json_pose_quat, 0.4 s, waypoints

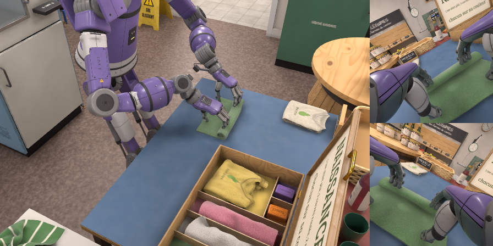R 453 -60 832, 17 17 -97, 98 8 19, 61, tips 15 9 124, 21 84 125, 4 85 125, -13 85 122. L 448 73 832, 18 -17 -97, -98 8 -19, 60, tips 15 -10 125, 21 -84 125, 4 -84 126, -12 -85 122. Base. Camera 787 -1004 1699, -33 67 -66, 89 45 0
{"right": {"position": [0.453, -0.060, 0.832], "rotation": [0.006, 0.666, 0.736, 0.122], "gripper": 0.061, "thumb": [0.015, 0.009, 0.124], "index": [0.021, 0.084, 0.125], "middle": [0.004, 0.085, 0.125], "ring": [-0.013, 0.085, 0.122]}, "left": {"position": [0.448, 0.073, 0.832], "rotation": [0.009, -0.667, 0.735, -0.124], "gripper": 0.060, "thumb": [0.015, -0.010, 0.125], "index": [0.021, -0.084, 0.125], "middle": [0.004, -0.084, 0.126], "ring": [-0.012, -0.085, 0.122]}, "base": [0.000, 0.000, 0.000]}

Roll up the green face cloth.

{"right": {"position": [0.448, -0.060, 0.831], "rotation": [0.004, 0.666, 0.736, 0.117]}, "left": {"position": [0.443, 0.073, 0.832], "rotation": [0.006, -0.667, 0.735, -0.120], "thumb": [0.015, -0.009, 0.125]}}
